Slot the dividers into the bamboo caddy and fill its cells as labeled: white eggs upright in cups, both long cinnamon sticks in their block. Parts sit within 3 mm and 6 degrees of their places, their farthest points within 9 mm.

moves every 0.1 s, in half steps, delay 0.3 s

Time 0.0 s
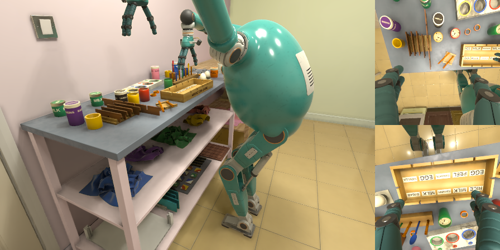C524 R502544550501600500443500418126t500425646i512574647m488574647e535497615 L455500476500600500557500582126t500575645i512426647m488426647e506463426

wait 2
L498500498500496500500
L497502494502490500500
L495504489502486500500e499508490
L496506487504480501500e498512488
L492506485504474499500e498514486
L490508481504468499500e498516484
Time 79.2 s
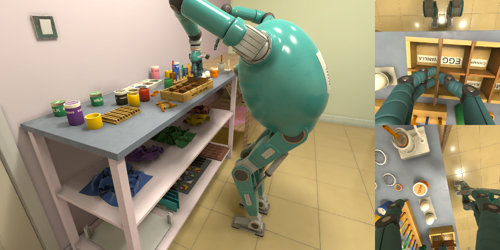C524 R563531635500600500579500438126t500425646i512574647m488574647e636489647 L513563564505600504449506414000t500508645i512492647m488491646e494472497

L500486500
hold
L500502500
hold
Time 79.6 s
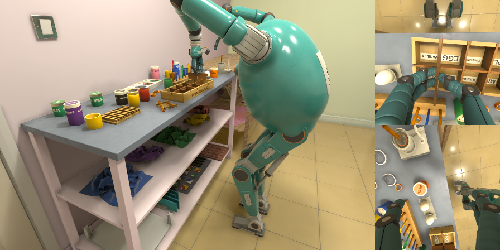C524 R563531635500600500579500438126t500425646i512574647m488574647e636489647 L513557564505600504449507414000t500508645i512492647m488491646e494470495

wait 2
L496500501497500496500
L494500503495500493500
L491498505495498493500
L494498503495498493500
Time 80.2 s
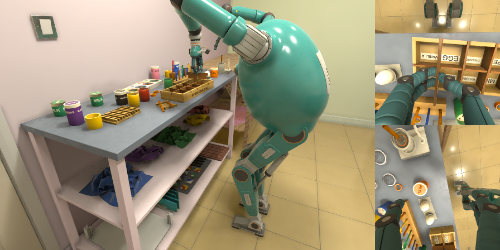C524 R563531635500600500579500438126t500425646i512574647m488574647e636489647 L513557564505600504449506414000t500508645i512492647m488491646e494470495

L496498501
L498500500498500498500
hold
hold
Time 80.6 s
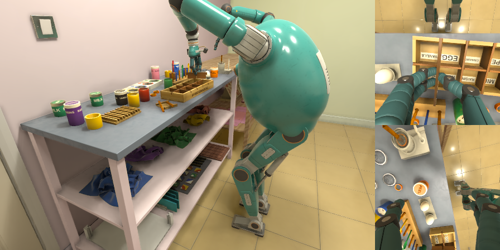C524 R563531635500600500579500438126t500425646i512574647m488574647e636489647 L511557565511599500450506414000t500508645i512492647m488491646e493472496

hold
L506506497i500517492m500516492
L509512495498500498500
L507518495497500496500
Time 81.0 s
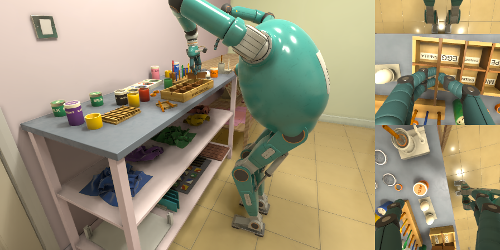C524 R563531635500600500579500438126t500425646i512574647m488574647e636489647 L511557565512599500450505413000t500508645i512492647m488491646e493473496

L502522498495500493500
L500520500495500493500
L498518502497500494500
L498516502497500496500
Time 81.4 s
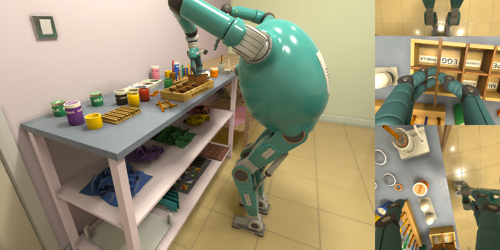C524 R563531635500600500579500438126t500425646i512574647m488574647e636489647 L513559564513599498450505413000t500508645i512492647m488491646e492474497

L498516500
L496516499500500500500
L494516497501500504500
L497518496505500511500e506488499
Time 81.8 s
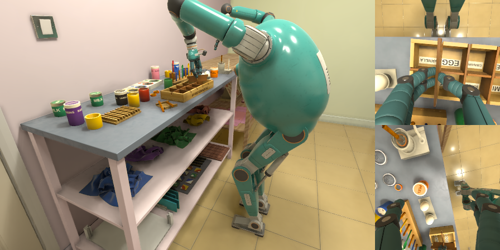C524 R564531635500600500579500438126t500425646i512574647m488574647e636489647 L513561565518598495450505413000t500507645i512492647m488491646e491477499

L501520494506500513500t500484492i500519491m500518491e510480497
L503522490508500515500
L504526488508500515500t500483491i500519491m500516493
L502528488506500513500
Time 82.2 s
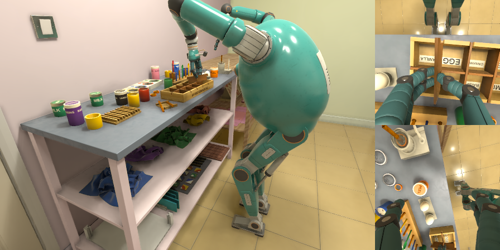C524 R564531635500600500579500438126t500425646i512574647m488574647e636489647 L513562565513599499450506413000t500506643i512491647m488490646e492476499

L497526490
L495522491499500504500
hold
hold
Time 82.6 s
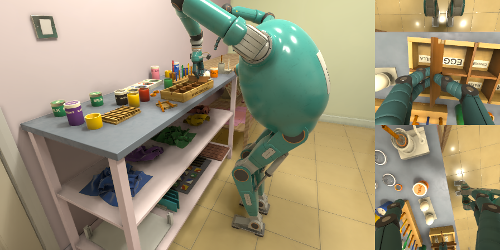C524 R564531635500600500579500438126t500425646i512574647m488574647e636490647 L514564564503600505450506414000t500501640i512487648m488486648e495471498

hold
hold
L500500500t500491496i500517493m500516494
L500496500t500497499i500506498m500505498
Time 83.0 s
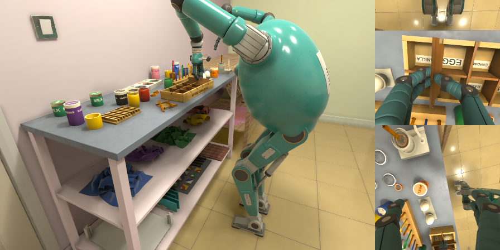C524 R563531635500600500579500438126t500425646i512574647m488574647e636490647 L513566564502600505450505414000t500501641i512487648m488486648e495471499

Lt500501500i500499500m500499500
L500496500t500502500i500498500m500498500
Lt500503500i500497499m500497499
Lt500503500m500498499
hold
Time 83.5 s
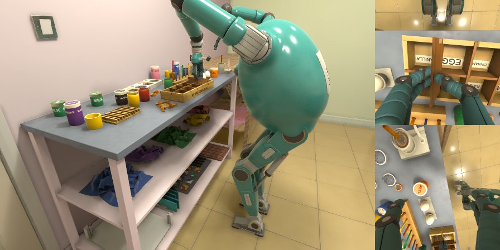C524 R563531635500600500579500438126t500425646i512574647m488574647e636490647 L513566563502600504450505414000t500502641i512485649m488484648e495471499

Li500499500
Lt500503501i500499500m500501500
Lt500506503i500501499m500502500
Lt500507503i500502499m500503499
L498500498t500506503
L497500496
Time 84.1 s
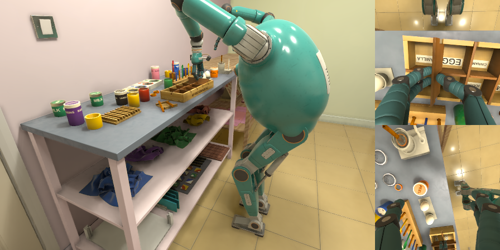C524 R563531635500600500579500438126t500425646i512574647m488574647e636490647 L513565564502600505450505414006t500506641i512483648m488482647e495471498

L497500494
L497500494i500502499m500502500
L497500496
L497500496
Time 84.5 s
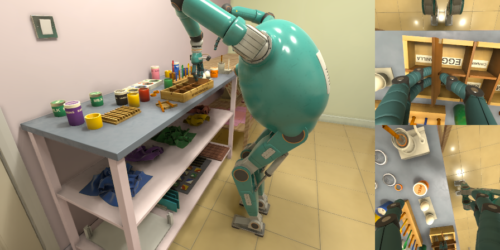C524 R563531635500600500579500438126t500425646i512574647m488574647e636490647 L513565563502600505450505414012t500513645i512484647m488484647e495471498

Li500503499
Li500504499
hold
Li500505499
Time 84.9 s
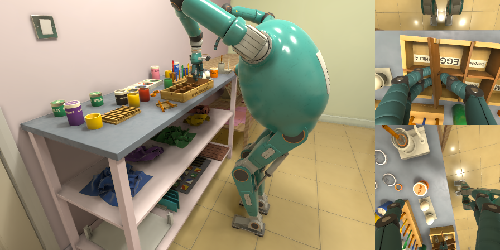C524 R563531635500600500579500438126t500425646i512574647m488574647e636490647 L512565562502600505450505414012t500514645i512483647m488485647e495470497

hold
hold
L500498500i500504498
L500496500
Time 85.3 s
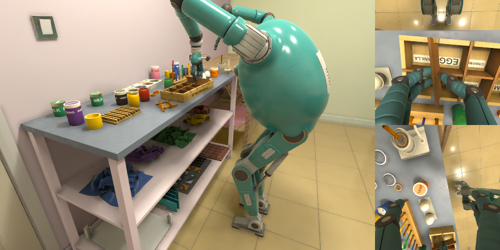C524 R563531635500600500579500438126t500425646i512574647m488574647e636490647 L512565562502600505450505414012t500514645i512484647m488486647e494470497

L500496500
hold
hold
L502498502t500497501i500501500m500505500
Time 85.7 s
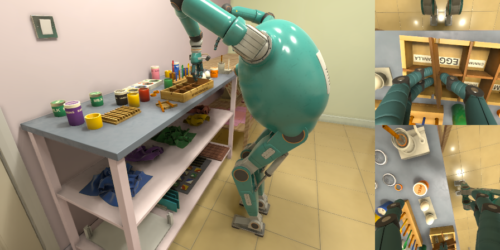C524 R563531635500600500579500438126t500425646i512574647m488574647e636490647 L512565562502600504450505414011t500514645i512486647m488486647e495470497

L503500504t500496500i500499500m500506499
Lt500496500m500506499
Lt500495500m500506500
Lt500498500
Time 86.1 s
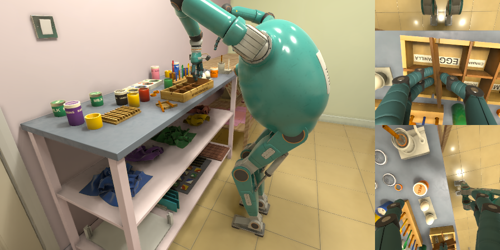C524 R563531635500600500579500438126t500425646i512574647m488574647e636490647 L512565562502600504450505414010t500513645i512486646m488486647e495470497

Lt500496498i500503499m500503498
Lt500489494i500509497m500509495
Lt500482489i500514494m500514492
Lt500481489i500514494m500516492
